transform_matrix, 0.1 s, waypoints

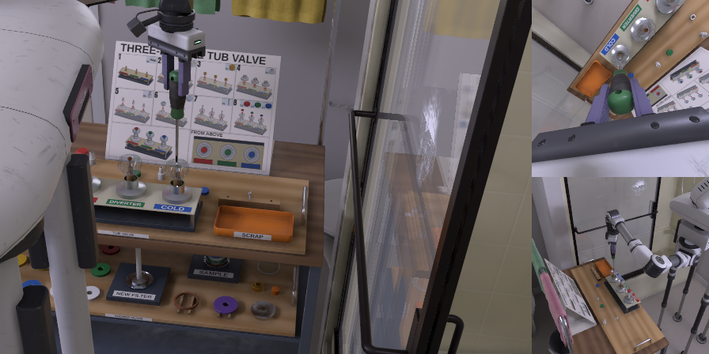R 568 -294 1168, 0 1 -100, 70 71 0, 31. Base. Camera -644 -339 1700, 85 -10 -52, -8 -99 7
matrix: -0.713 0.701 -0.002 0.568 0.701 0.713 0.006 -0.294 0.006 0.002 -1.000 1.168; gripper: 0.031
base: 0.000 0.000 0.000

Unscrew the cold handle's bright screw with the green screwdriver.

matrix: -0.556 0.831 -0.002 0.568 0.831 0.556 0.005 -0.295 0.006 0.001 -1.000 1.166; gripper: 0.021
base: 0.001 -0.001 0.000
